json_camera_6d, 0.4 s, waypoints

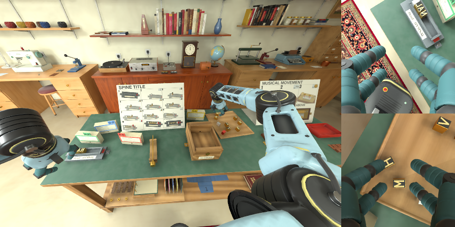R 345 -17 807, 38 50 78, 58 52 -63, 32, tips 19 -24 131, 19 24 131, -19 24 131, -19 -24 131. L -374 152 378, -42 53 73, 47 -56 68, 32, tips 19 24 131, 19 -24 131, -19 -24 131, -19 24 131. Base. Head -29 40. Camera 580, 0 -77 -64
{"right": {"position": [0.345, -0.017, 0.807], "rotation": [0.722, -0.686, 0.092, 0.578, 0.525, -0.625], "gripper": 0.032, "thumb": [0.019, -0.024, 0.131], "index": [0.019, 0.024, 0.131], "middle": [-0.019, 0.024, 0.131], "ring": [-0.019, -0.024, 0.131]}, "left": {"position": [-0.374, 0.152, 0.378], "rotation": [-0.777, -0.630, 0.017, 0.472, -0.564, 0.678], "gripper": 0.032, "thumb": [0.019, 0.024, 0.131], "index": [0.019, -0.024, 0.131], "middle": [-0.019, -0.024, 0.131], "ring": [-0.019, 0.024, 0.131]}, "base": [0.000, 0.000, 0.000], "head": [-0.498, 0.695]}

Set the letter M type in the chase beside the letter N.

{"right": {"position": [0.346, -0.005, 0.817], "rotation": [0.718, -0.690, 0.089, 0.578, 0.520, -0.629], "gripper": 0.032, "thumb": [0.019, -0.025, 0.131], "index": [0.019, 0.024, 0.130], "middle": [-0.019, 0.024, 0.131], "ring": [-0.019, -0.024, 0.131]}, "left": {"position": [-0.374, 0.152, 0.378], "rotation": [-0.777, -0.630, 0.017, 0.472, -0.563, 0.678], "gripper": 0.032, "thumb": [0.019, 0.024, 0.131], "index": [0.019, -0.024, 0.131], "middle": [-0.019, -0.024, 0.131], "ring": [-0.019, 0.024, 0.131]}, "base": [0.000, 0.000, 0.000], "head": [-0.497, 0.695]}
